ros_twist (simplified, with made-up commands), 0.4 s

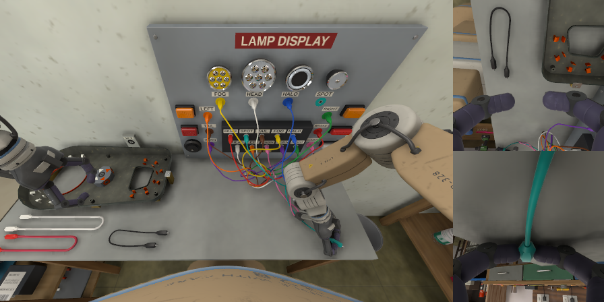R 214 -358 851, -36 -56 -75, 83 -55 0, 11, tips 0 -15 128, 0 12 129. L 295 350 1070, 4 -29 -96, 99 13 0, 26, tips 0 22 130, 0 -21 131. Base. Head 0 50. Camera 92 2 1473, 64 0 -77, 0 -100 0

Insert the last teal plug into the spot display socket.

right_twist: {linear: {x: 0.001, y: 0.004, z: 0.052}, angular: {x: 0.03, y: -0.04, z: -0.14}}
right_gripper: {position: 0.000}
right_thumb: {thumb_x: 0.000, thumb_y: 0.019, thumb_z: -0.012}
right_index: {index_x: 0.000, index_y: -0.019, index_z: -0.016}
left_twist: {linear: {x: 0.000, y: 0.000, z: 0.000}, angular: {x: 0.00, y: 0.00, z: 0.00}}
left_gripper: {position: 0.026}
left_thumb: {thumb_x: 0.000, thumb_y: 0.000, thumb_z: 0.000}
left_index: {index_x: 0.000, index_y: 0.000, index_z: 0.000}
cmd_vel: {linear: {x: 0.000, y: 0.000}, angular: {z: 0.000}}
head: {pan: 0.00, tilt: 0.00}
